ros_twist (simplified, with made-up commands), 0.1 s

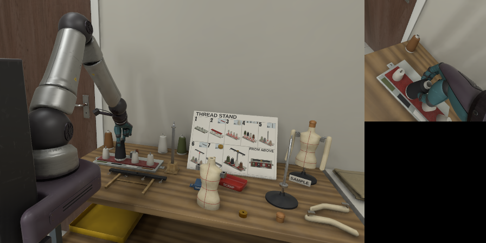R 591 88 109, -1 2 -100, 97 26 0, 33, tips 15 22 124, 24 69 125, 6 69 125, -10 43 56, -22 42 51. Base. Camera -409 -461 507, 94 23 -24, 24 -97 5

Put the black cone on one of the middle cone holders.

twist: {linear: {x: 0.000, y: 0.000, z: 0.000}, angular: {x: 0.00, y: 0.00, z: 0.00}}
gripper: {position: 0.018}
thumb: {thumb_x: 0.000, thumb_y: 0.000, thumb_z: 0.000}
index: {index_x: 0.000, index_y: 0.000, index_z: 0.000}
middle: {middle_x: 0.000, middle_y: 0.000, middle_z: 0.000}
ring: {ring_x: 0.000, ring_y: 0.000, ring_z: 0.000}
little: {little_x: 0.000, little_y: 0.000, little_z: 0.000}
cmd_vel: {linear: {x: 0.000, y: 0.000}, angular: {z: 0.00}}
